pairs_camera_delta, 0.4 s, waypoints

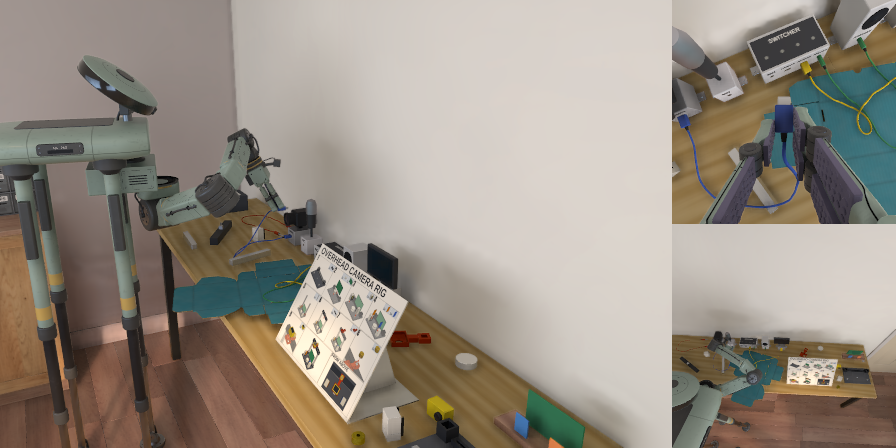R -205 -70 2037, 45 84 30, 5 32 -95, 18. Base. Camera 796, 0 -95 -31

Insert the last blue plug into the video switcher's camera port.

position x=+65 y=+142 z=+7 rotation rx=-1.4 ry=-23.1 rz=-5.8 grip=-18 | base forward=+0 left=+0 turn_left=+0.0
